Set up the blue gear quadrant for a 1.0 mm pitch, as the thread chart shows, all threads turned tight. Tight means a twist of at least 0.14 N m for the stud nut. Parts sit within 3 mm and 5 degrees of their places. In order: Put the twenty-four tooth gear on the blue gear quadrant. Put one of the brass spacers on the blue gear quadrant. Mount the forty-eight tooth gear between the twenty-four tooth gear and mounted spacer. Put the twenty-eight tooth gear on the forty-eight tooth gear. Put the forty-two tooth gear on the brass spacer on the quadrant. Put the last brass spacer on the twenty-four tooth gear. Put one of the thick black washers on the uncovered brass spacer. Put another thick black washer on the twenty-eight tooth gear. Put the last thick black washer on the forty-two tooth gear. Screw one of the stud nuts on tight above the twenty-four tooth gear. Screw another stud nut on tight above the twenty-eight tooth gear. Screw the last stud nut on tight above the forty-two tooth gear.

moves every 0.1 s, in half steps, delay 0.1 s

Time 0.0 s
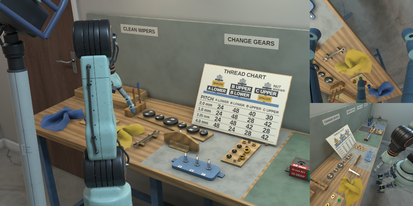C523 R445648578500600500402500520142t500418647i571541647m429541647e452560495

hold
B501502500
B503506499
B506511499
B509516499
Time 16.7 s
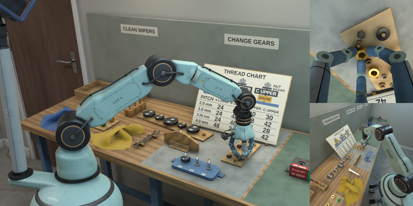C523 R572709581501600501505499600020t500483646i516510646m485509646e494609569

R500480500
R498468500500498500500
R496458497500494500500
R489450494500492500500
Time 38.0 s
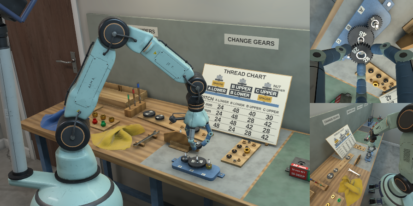C523 R525687572500600500543500590038t500472646i524514646m478512646e457571565

R500498500
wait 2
R500510500
R502524500
R502538498
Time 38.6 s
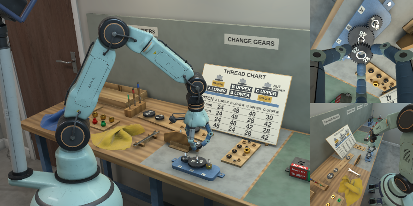C523 R525689572500600500543500590038t500472646i524514646m478512646e458572565

R502546498
R502542500
R500532500
R498526500
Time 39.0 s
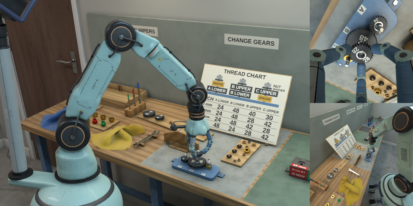C523 R526698572500600500543500590038t500472646i524514646m478512646e463576566

R500524500
R500522500
R500518500
R500510502
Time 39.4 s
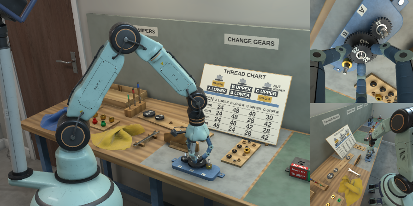C523 R526703572500600500543500590038t500472646i524514646m478512646e466578567

hold
hold
R500502500t500513495i485489493m513493494
R500502500500502500500t500504498i495496498m504497498
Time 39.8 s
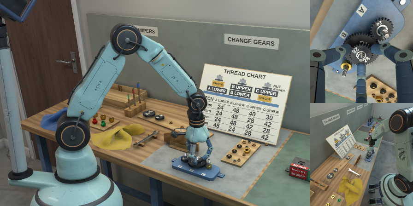C523 R526704572500600500543500590038t500472646i524514646m478513646e466578567

Rt500499500i501500500m499500500
R500500500500500500500t500497500i502501500m497501500
R500490500500498500500i502501500m498501500
R500478500t500499500i500501500m499500500
